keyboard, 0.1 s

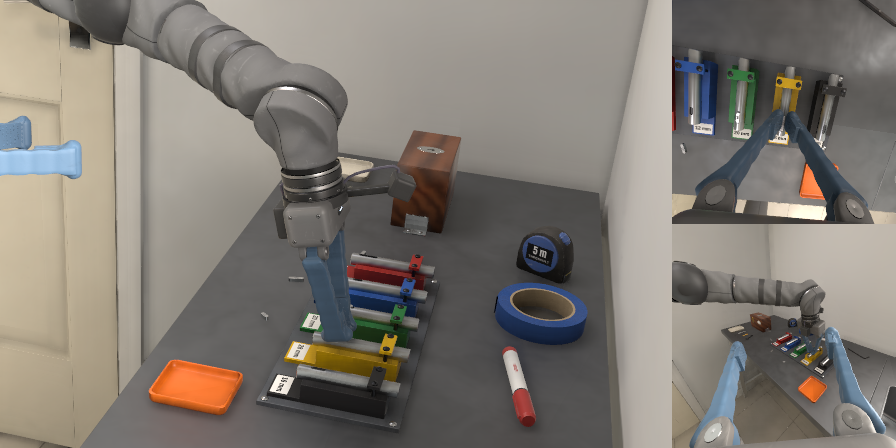R -255 356 892, 83 7 56, 56 -15 -81, 124. L 48 566 945, 23 97 -6, -23 0 -97, 4. Camera 620, 3 42 91, 100 -8 0

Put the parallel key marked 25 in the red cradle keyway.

L> f3 z3
